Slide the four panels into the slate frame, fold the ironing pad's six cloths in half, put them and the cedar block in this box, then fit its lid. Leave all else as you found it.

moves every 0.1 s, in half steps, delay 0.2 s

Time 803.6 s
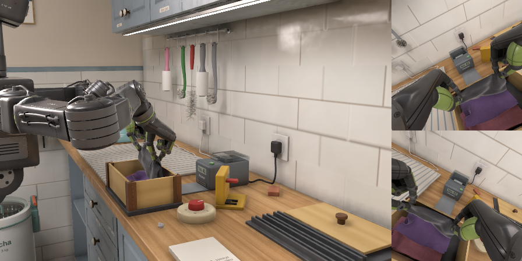C510 R469567525484597520589506544000t515540623i517555625m507545564r490543557l478542551e450526427 L454565553517596478411506456000t515461623i516446624m507455564r490457557l478458551e390528622

R489506498500500502500 L489504498
R489506498 L491506497
R489506498 L491506497500500502500
R490506500498500500500 L491506497
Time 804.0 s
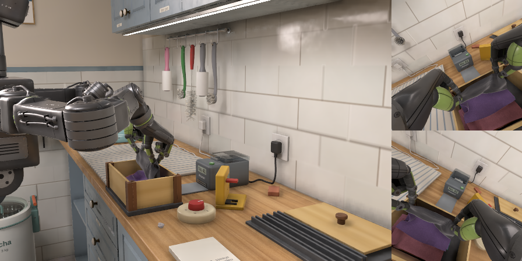C510 R468569524483597520589507544000t515540623i517555625m507545564r490543557l478542551e449527427 L452567552516596478410505456000t515461623i516446624m507455564r490457557l478458551e390529622

R492506499 L491504497498500500500
R492506499 L491504497498500500500
R491506497500500502500 L492504499
R489506498 L491506497
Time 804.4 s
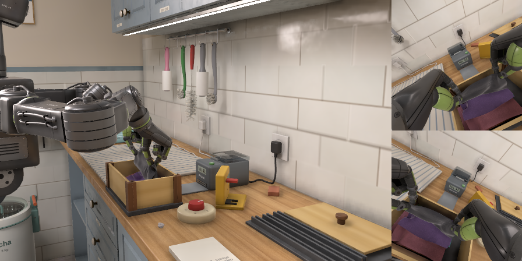C510 R467571523483597519589507544000t515540623i517555625m507545564r490543557l478542551e449527426 L451569552515596477410503456000t515461623i516446624m507455564r490457557l478458551e390530622

R489506498 L491506497500500502500
R491508497498500500500 L491504497
R491508497 L491504497
R489506498 L491506497498500500500
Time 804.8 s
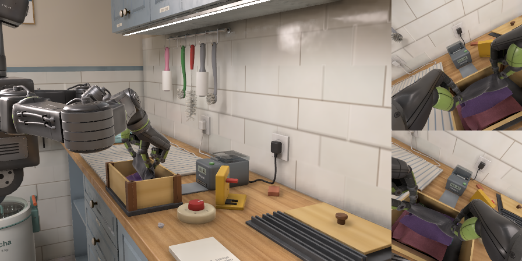C510 R465573523482596519589508544000t515540623i517555625m507545564r490543557l478542551e448527426 L450570551514596477410502456000t515461623i516446624m507455564r490457557l478458551e390531622

R491506497 L492506499
R491506497498500500500 L492506499
R491506497498500502500 L491504497
R489506498 L489504498500500502500
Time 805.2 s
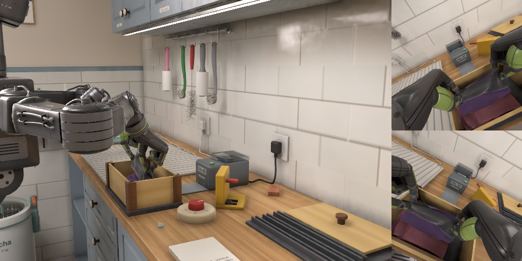C510 R464575522481597518589509544000t515540623i517555625m507545564r490543557l478542551e448528425 L448572550514596477410502456000t515461623i516446624m507455564r490457557l478458551e390532622

R491506497 L489506498e502498498
R491506497498500500500 L491506497e502500498
R489506498 L491506497e502502498
R489508498 L491506497498500500500e500502500
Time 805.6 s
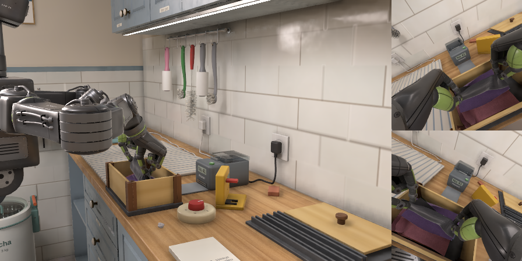C510 R462577521480596517589510544000t515540623i517555625m507545564r490543557l478542551e447528425 L447573550513596477410501456000t515461623i516446624m507455564r490457557l478458551e390532622

R491506497498500502500 L491504497e500502500
R492506499 L492504499e501504496
R492506499 L492506499500500502500
R492506499498500500500 L491506497
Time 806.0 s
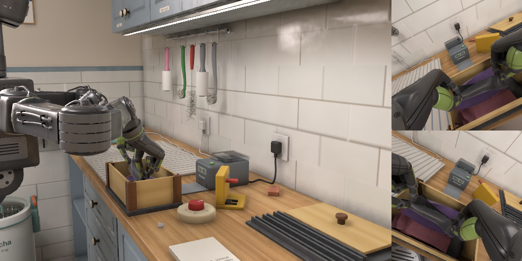C510 R461578521479596516589512544000t515540623i517555625m507545564r490543557l478542551e447528425 L446575549512596476410501456000t515461623i516446624m507455564r490457557l478458551e390533622

R489506498 L491504497
R489506498 L491504497
R491506497498500500500 L492504499
R492508499 L494502499
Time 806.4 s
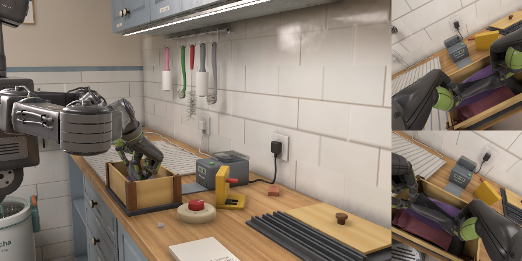C510 R459580520479596516589513544000t515540623i517555625m507545564r490543557l478542551e447529425 L445576548512596476410500456000t515461623i516446624m507455564r490457557l478458551e390534622

R492508499498500500500 L494502499
R490506500498500500500 L493504497498500500500
R489506498498500500500 L493504497
R491508497496500501500 L494502499
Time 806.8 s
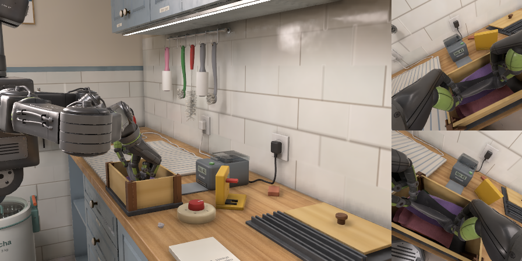C510 R458582520478597514589514544000t515540623i517555625m507545564r490543557l478542551e447529425 L444578548511596476410499456000t515461623i516446624m507455564r490457557l478458551e390535622

R492508499 L492502499
R492506499498500500500
R494504499 L494502499
R494504499498500500500
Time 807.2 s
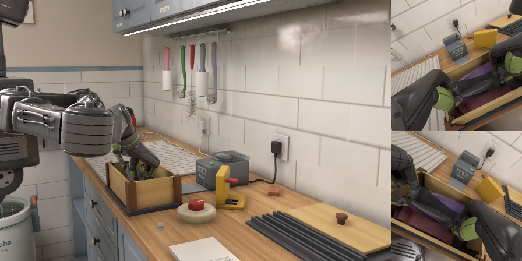C510 R457584519478597512589515543000t515540623i517555625m507545564r490543557l478542551e448530426 L443579547511596475410499456000t515461623i516446624m507455564r490457557l478458551e390535622

hold
hold
hold
hold
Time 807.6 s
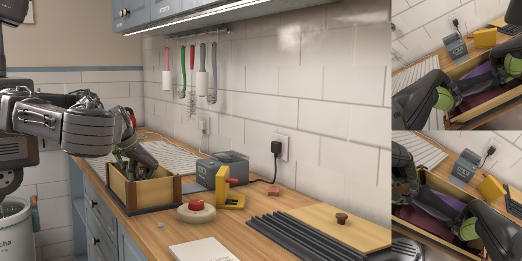C510 R456585519477597511589516543000t515540623i517555625m507545564r490543557l478542551e448530426 L442579547511596475410499456000t515461623i516446624m507455564r490457557l478458551e390536622

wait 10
R496496501 L496498501
R494496499t500502499i500498499m500500502r500499501l500499501 L494496499t501499499i500501499m500500502r500501501l501501502
R491496497t500495500i499504500m499501504r500497504l501499502 L491496497t500504501i499495501m500503504r500503504l501501503
R491498497t500490501i499509501m500497507r500498508l501498504 L491496497t500509501i499491501m500501506r500502508l500502504
R491498497t500490501i499509501m500499507l501498507 L491498497t500509501i499491501l501502506
R492496499r500500504 L492498499m500500503r500500504l500501505
Rm500500502r500500502 L494498499m499500502r500500502l501501503
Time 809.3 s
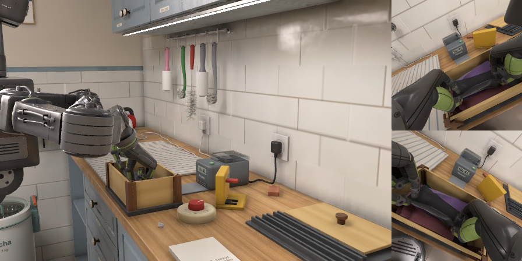C510 R455585518477597511589516543004t515533624i516561625m507543570r490540563l479540555e447530425 L441579547511596476410499456004t515467624i516440625m507457569r490460563l478460555e390536621

Rm500500502 Lm499500502l500500501
R498498500 Lm500500502
Lm500500502
Lm500500502
R496494499 L498494500
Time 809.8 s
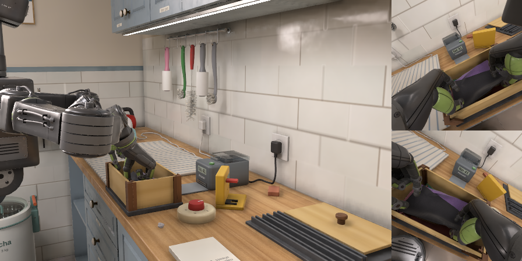C510 R455585518477597511589516543010t515529624i515565625m507544574r490541566l479539559e447530425 L441579546511596475410499456010t515471624i515436625m506457573r490460566l479461559e390536621

R496488499 L496490501500500502500
R496480499498498502500 L496486501
R496476499499498504500 L496482499499500504500
R498470500 L498478498497500505500
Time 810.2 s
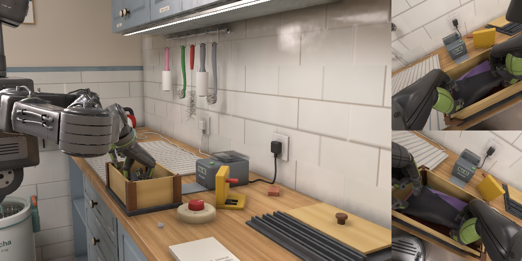C510 R454582518476596511588517544010t515529624i515565625m507544574r490541566l479539559e447529425 L440577546510596476410498456010t515471624i515436625m506457574r490460566l479461559e390535621

R498466500500500502500 L500474500
R500464502 L500472502500500502500
R503464504502500500500 L502472502
R505464503504500499500 L505472503
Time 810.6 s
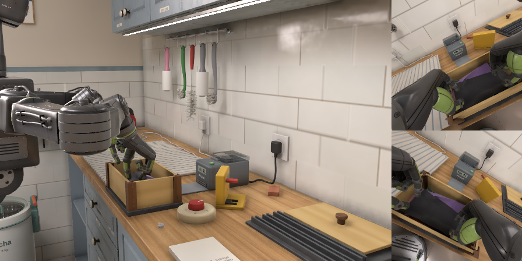C510 R455576518475596511588518544010t515529624i515565625m507544574r490541566l479539559e447528425 L441572546508596474411495456010t515471624i515436625m506457574r490460566l479461559e391532621

R505464503504500499500 L505470503
R503464504504500497500 L503470504498498500500e500478502
R503466504504500497500t500499500i500501500 L503472504t500501500i500499500
R502470502 L503474504500500500500
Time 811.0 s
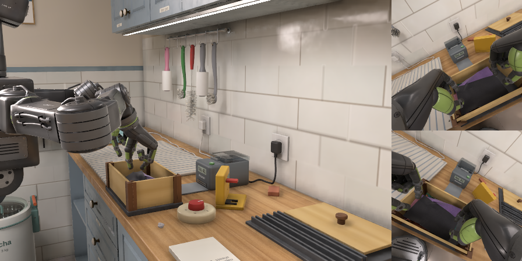C510 R456569518476596514588516544010t515529624i515565625m507544574r490541566l479539559e447526424 L442566547507596474411495455010t515471624i515436625m506457574r490460566l479461559e391528621

R502474502502500500500 L502478502
R500480502 L502484502
R500486502502502500500 L500488502
R498492502
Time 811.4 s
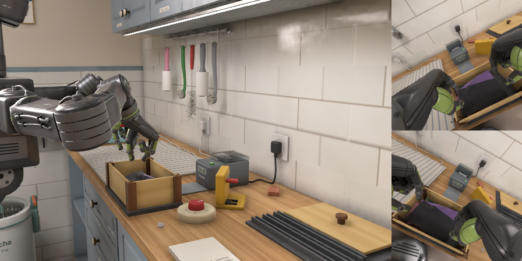C510 R457563519476596515588515544011t515528624i515565625m507544574r490541566l479539559e447525424 L443562547507596474411495455011t515472624i516435625m506457574r490460566l479461559e391526621

L496496501
hold
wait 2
B500495501
B501485504
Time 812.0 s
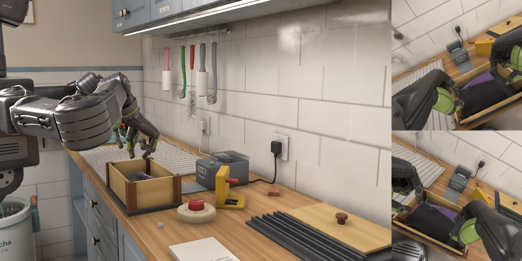C510 R457563519476596516589514544011t515528624i515565625m507544574r490541566l479539559e447525424 L443561547507596474411495455011t515472624i516435625m506457574r490460566l479461559e391525621

R499498496 B501474506
B502465508
B502457510
B503451511
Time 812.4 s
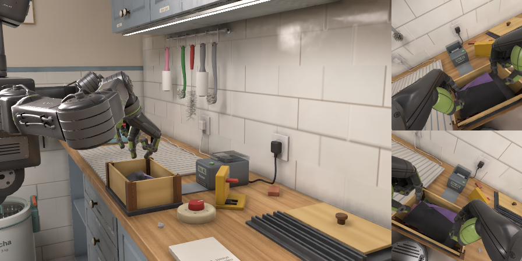C510 R463563513476596515588514545011t515528624i515565625m507544574r490541566l479539559e454525417 L448561541508596474411495454011t515472624i516435625m506457574r490460566l479461559e396525613

B503448512
B503447512
B502447512
B502451511
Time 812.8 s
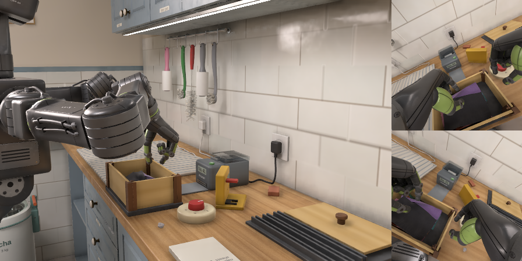C510 R475563500476596515587515548011t515528624i515565625m507544574r490541566l479539559e471525403 L460561528508596475413495451011t515472624i516435625m506457574r490460566l479461559e406525597

B503456510
B502464508
B501473507
B501483504
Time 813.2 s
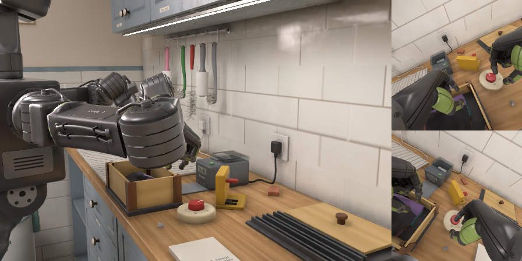C510 R488563487475596514585514551011t515528624i515565625m507544574r490541566l479539559e487525392 L472561515509596475415495448011t515472624i516435625m506457574r490460566l479461559e415525583

B501493502
hold
hold
hold
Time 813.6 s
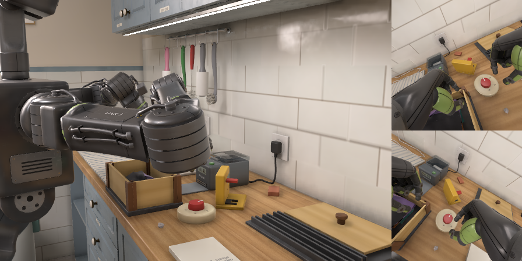C510 R492563484475596514584514552011t515528624i515565625m507544574r490541566l479539559e491525390 L476561511509596475415495447011t515472624i516435625m506457574r490460566l479461559e417525580

hold
hold
hold
hold
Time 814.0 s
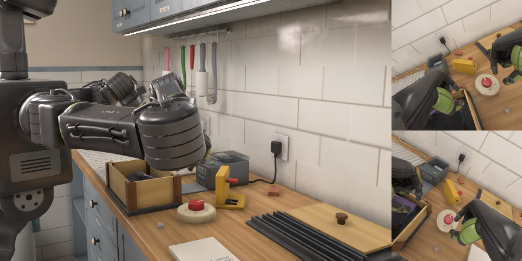C510 R492563484475596514584514552011t515528624i515565625m507544574r490541566l479539559e490525389 L476561511509596475415495447011t515472624i516435625m506457574r490460566l479461559e417525580

hold
R501496504500502498500 L493496507502502498500
R509494507t500498500i500501500 L488494516504504497500
R518492513499504496500 L482492527505504495500
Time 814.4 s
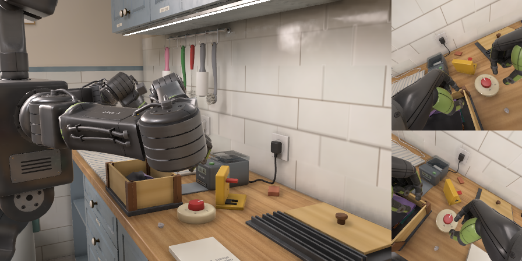C510 R492563485475596514584514552011t515528624i515565625m507544574r490541566l479539559e490525390 L476561512510596475415495447011t515472624i516435625m506457574r490460566l479461559e417525580

R525492518499508494500t500497500i499503500 L478490538507506493500
R532490523499510494500 L471488549509510491500
R535488527499510492500t500497500i500503500 L466486556509512491500
R537486529499510492500 L465486558511510490500
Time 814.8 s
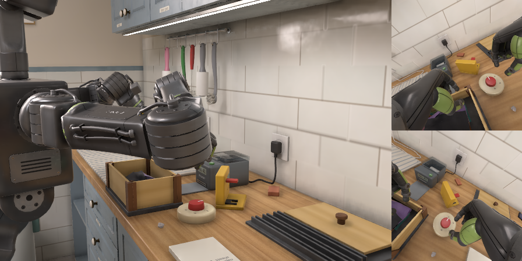C510 R497562488479597514587512548015t515526624i515567625m507544574r490541566l479539559e494525394 L472560519513597479413501451011t515472624i516435625m506457574r490460566l479461559e409525587

R539486528496512490500t500497500i500503500 L465488558511510490500
R539486526496512490500 L467486558511512490500e423492541
R539488526499512492500t501497500i500503500 L467486558511512490500
R539488526499510492500t500498500 L465486558511510490500
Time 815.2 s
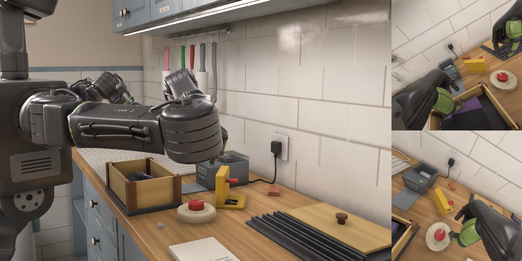C510 R508559494486598514592507539020t515522624i515571625m507544574r490541566l479539559e499525403 L465557533520597486409512460011t515472624i516435625m506457574r490460566l479461559e394524597

R539488528498510490500t500497500i500503500 L465488558511510490500
R539490530499512492500 L469490558510512488500
R538494532497514494500t500497500i500503500 L470494553510512486500
R540500536497514494500 L474502551507512483500
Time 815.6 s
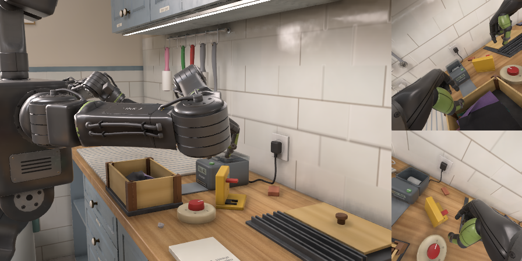C510 R517557501493599514595503531025t515519624i515574625m507544574r490541566l479539559e502524411 L458554546527596492408523469011t515472624i516435625m506457574r490460566l479461559e375526603

R541504540497516494500t500498500i500502500e516494552 L475506548505512481500
R539508540495516497500 L475506547505512481500
R539506540495516497500t500498500i500502500 L477506544507514481500
R539510538495516497500 L477510544507514481500
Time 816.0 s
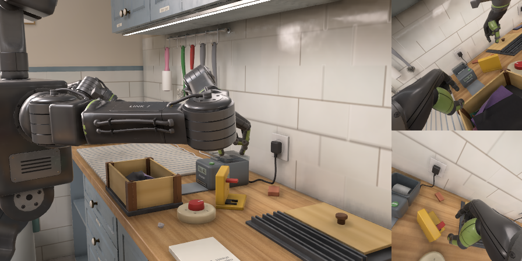C510 R527558509497599512598501520028t515517624i515577625m507544574r490541566l479539559e506523422 L454555558539592494409537479011t515472624i516435625m506457574r490460566l479461559e353529604

R541506540497516496500t500497500i500503500 L477508546507512481500
R541506540497516496500i500502500 L477508546505512481500
R541506540495516495500t500497500i500502500 L479508546505514481500
R539508540495516495500 L479506546505514481500
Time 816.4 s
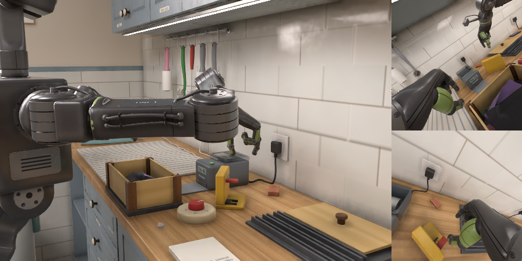C510 R535560517499600509600500510032t515515624i515579625m507544574r490541566l479539559e508524435 L450557567549587494413549489011t515472624i516435625m506457574r490460566l479461559e334531600

R539506538497516496500t501498500i500502500 L479506544505512481500
R536506535497514496500i500502500 L480508540505512483500
R533506531497512496500t500499500 L483508531506512485500
R528504526500510498500t500498500i500502500 L488502528504508485500
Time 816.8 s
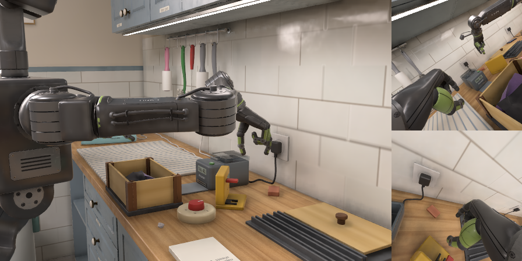C510 R545562527503600505600498496035t515512624i515581625m507544574r490541566l479539559e507523449 L445559578561579492421562501011t515472624i516435625m506457574r490460566l479461559e322529595

R521502517500508498500 L494498523502504488500e494492499
R514502510500506498500 L496500513501504494500
R509504507500504498500 L493502507501506496500
R511502506500504498500 L491504507501506496500
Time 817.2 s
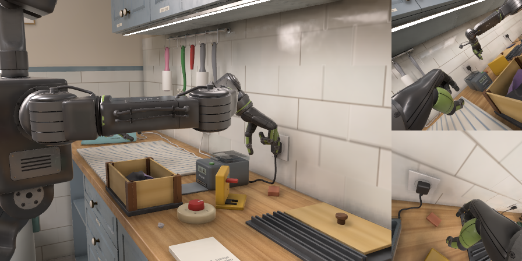C510 R550563531504600504600497491038t515511624i515583625m507544574r490541566l479539559e506524457 L444560584568573491427568505011t515472624i516435625m506457574r490460566l479461559e320527594

R511504508498504498500 L494502511501504496500
R510506511498506498500 L494506511501504496500
R514524514498506500500 L494514511500508490500
R519544517498508502500 L495524509498512486500
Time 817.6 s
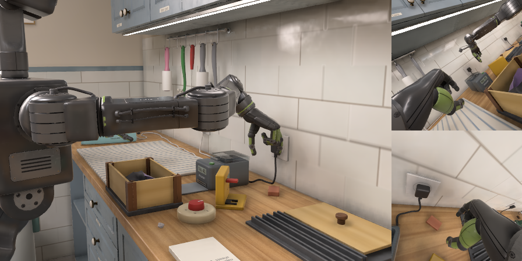C510 R552564534505600502599496487038t515511624i515583625m507544574r490541566l479539559e505524462 L443560586570571490430571509011t515472624i516435625m506457574r490460566l479461559e319526593

R519556517498508502500e490516528 L499530506497512484500e527498514
R517560518498508500500e481528544 L499534506497512482500e531498519
R514552514498508500500 L499528504497512484500e531506517
R512544510500506500500 L498526502498510488500
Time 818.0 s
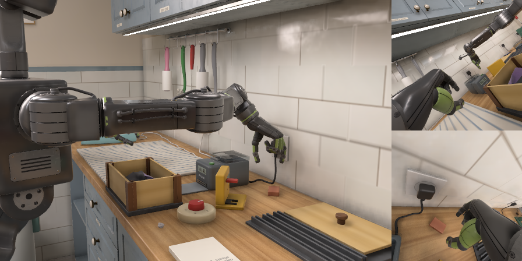C510 R556574538503600501598497482038t515510624i515583625m507544574r490541566l479539559e501528471 L442566588576563483439578513011t515472624i516435625m506457574r490460566l479461559e324526596

R509530507500504500500 L500518498498508490500
R505520503500504500500 L500510498499504494500
R502510500500502500500e490506514 L500504498499502496500e507510503
Re495500507
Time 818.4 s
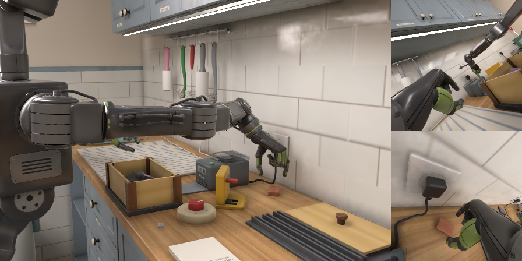C510 R559583541502600499597497478038t515510624i515583625m507544574r490541566l479539559e498533477 L442571589580555476447583516011t515472624i516435625m506457574r490460566l479461559e328528598

R499498496
hold
hold
hold
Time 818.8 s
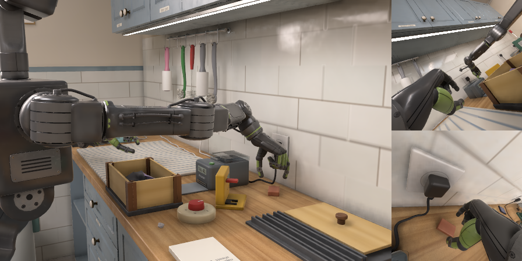C510 R559585541503600499597497477038t515510624i515583625m507544574r490541566l479539559e498533478 L442572589580554476448584516011t515472624i516435625m506457574r490460566l479461559e328528598

R499496496 L501498496
R501496494 L503498493
hold
hold
hold
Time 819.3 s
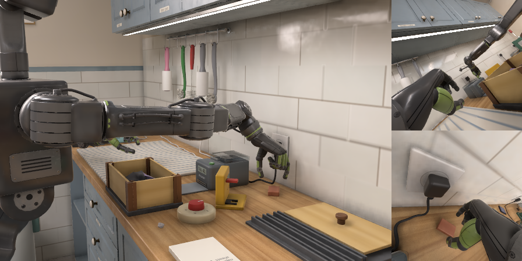C510 R560584540503600499597497477038t515510624i515583625m507544574r490541566l479539559e498532477 L443572589580554476448584516011t515472624i516435625m506457574r490460566l479461559e329528598

R500502498
R499508496t500502500i500499500
R497516496t500506500i500495500m500500499r500500499
R499522496t500503500i500497500m499500500r500499500
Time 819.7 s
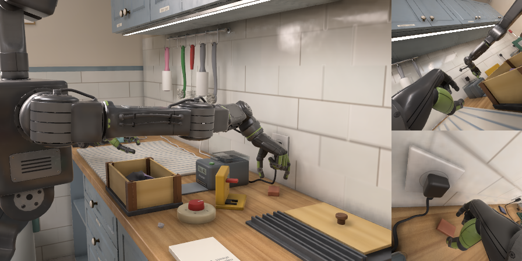C510 R560586541503600499597497477037t515512624i515583625m507544574r490541566l479539559e498533478 L443572588580554476448584516011t515472624i516435625m506457574r490460566l479461559e329528598

R499530496500498502500t500505500i500495500
R499532496t500499500i500499500m500500501r500500501
R499528496502498502500t500504500i500494500m500500499r500500499
R499524496t500499500i500501500m501500500r500501500
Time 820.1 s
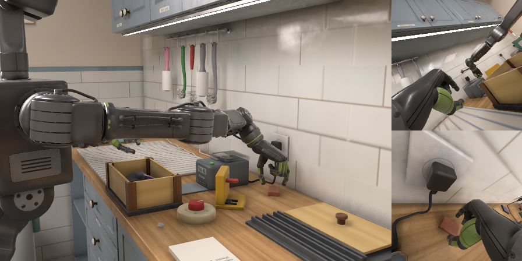C510 R560592540502600499598498478030t515516624i515578625m506544574r490540566l479539559e497536478 L443572588580554476448584516011t515472624i516435625m506457574r490460566l479461559e329528598

R499516496i500501500
R497510496t500499500m500500501r500500501
hold
hold
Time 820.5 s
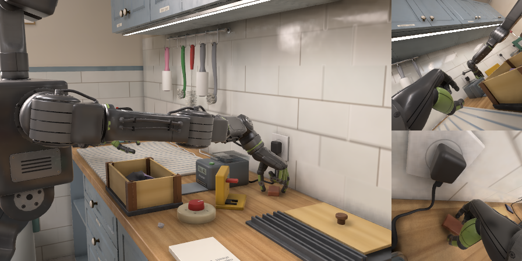C510 R560596540501600500598499479031t515515624i515578626m507544574r490540566l479539559e497538478 L443572588580554476448584516011t515472624i516435625m506457574r490460566l479461559e329528598

hold
Rt500512500i500488500
hold
Rt500511500i500492500
Rt501505499i501494498m500500499r500500499
